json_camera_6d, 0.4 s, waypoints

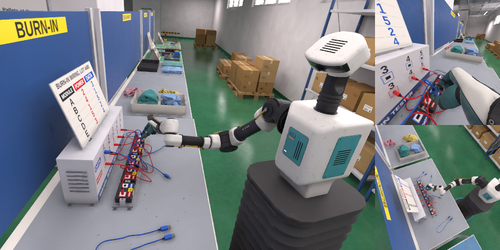R -240 56 1226, -68 63 38, -15 -62 77, 2, tips 16 35 124, 16 60 125, 7 45 62, -10 43 56, -22 42 51. Base. Camera 1619, 8 -89 -44
{"arm": {"position": [-0.240, 0.056, 1.226], "rotation": [-0.715, -0.467, -0.521, -0.150, -0.624, 0.767], "gripper": 0.002, "thumb": [0.016, 0.035, 0.124], "index": [0.016, 0.060, 0.125], "middle": [0.007, 0.045, 0.062], "ring": [-0.010, 0.043, 0.056], "little": [-0.022, 0.042, 0.051]}, "base": [0.000, 0.000, 0.000]}

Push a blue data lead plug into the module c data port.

{"arm": {"position": [-0.286, 0.090, 1.205], "rotation": [-0.583, -0.711, -0.393, -0.049, -0.452, 0.891], "gripper": 0.000, "thumb": [0.017, 0.049, 0.119], "index": [0.019, 0.045, 0.120], "middle": [0.007, 0.045, 0.063], "ring": [-0.010, 0.044, 0.056], "little": [-0.021, 0.041, 0.051]}, "base": [0.000, 0.000, 0.000]}
